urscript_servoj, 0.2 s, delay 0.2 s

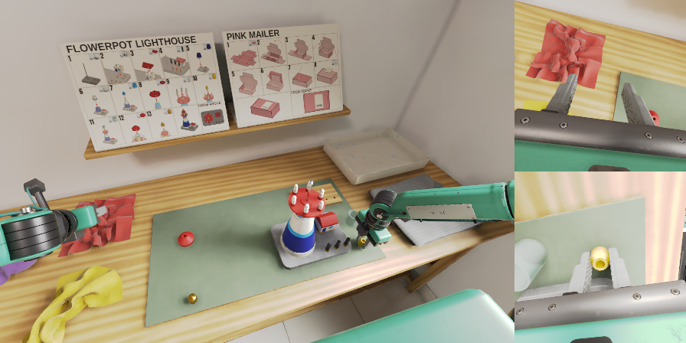R joints 77 73 -122 100 -105 47 125, 433 -491 812, 0 0 -100, -100 0 0, 24. L joints 98 64 -121 124 25 -58 91, 599 328 1047, 74 6 -67, 8 -100 0, 61. Torso joints 757. Base. Head -15 44. Camera 134 -22 1552, 70 -18 -69, -26 -97 0
servoj([1.3392, 1.2706, -2.1282, 1.7517, -1.8411, 0.8286, 2.1826]) # right
rq_move(200) # right
servoj([1.7025, 1.1222, -2.1181, 2.1589, 0.4448, -1.0044, 1.5966]) # left
rq_move(114) # left
set_torso([0.757])
set_base([0.000, 0.000, 0.0000])
set_head([-0.2586, 0.7630])

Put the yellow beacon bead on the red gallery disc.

servoj([1.4020, 1.3337, -2.0879, 1.8356, -1.8313, 0.9327, 2.1744]) # right
rq_move(253) # right
set_base([0.000, 0.000, 0.0002])
